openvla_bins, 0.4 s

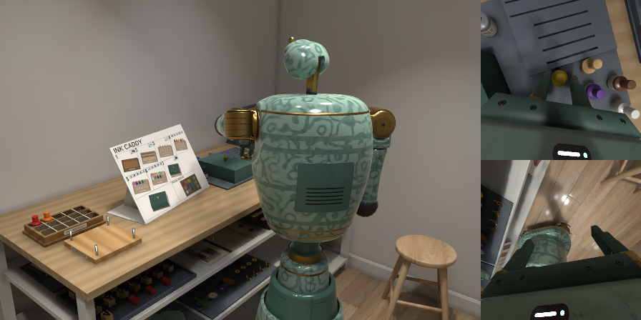R 407 271 1959, -2 95 32, 99 -2 12, 110. L 28 -32 2179, -19 68 71, 93 -10 35, 36. Base. Camera 1573, 2 -95 -32

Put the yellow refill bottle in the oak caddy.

128 128 128 128 128 128 255 128 128 128 128 128 128 0 128 128 128
